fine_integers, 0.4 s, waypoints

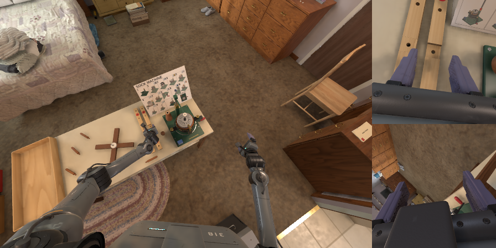R 437 -369 204, 72 -12 -69, -62 34 -71, 94. L 524 313 79, 59 37 -72, 53 -85 0, 54. Base. Camera 216 4 1012, 36 2 -93, 7 -100 0
43696,-36882,20417,-13493,20463,-7239,9400,52432,31327,7879,-26228,-7582,-10654,5415,0,0,0

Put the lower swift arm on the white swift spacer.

43699,-36921,20396,-13495,20463,-7240,9400,52314,31276,2001,-26292,-7464,-10672,5415,-17,15,-1
